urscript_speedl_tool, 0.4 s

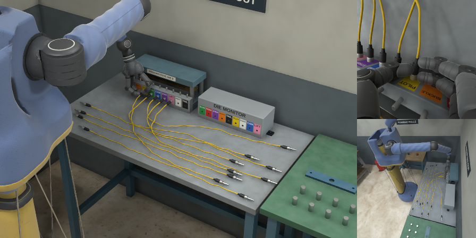R -185 1379 2346, 31 91 -27, -82 40 42, 6, tips 0 -17 158, 15 12 159, -15 12 159. Base. Camera 1414, 0 55 84, 100 0 0

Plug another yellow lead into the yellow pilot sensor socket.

speedl(in_tool([0.014, 0.004, -0.014, 0.00, 0.00, 0.00]), a=5)
rq_move(196)
set_thumb([0.000, -0.016, 0.000])
set_index([0.000, 0.015, -0.001])
set_middle([0.000, 0.027, 0.000])
set_base([0.001, 0.000, 0.000])
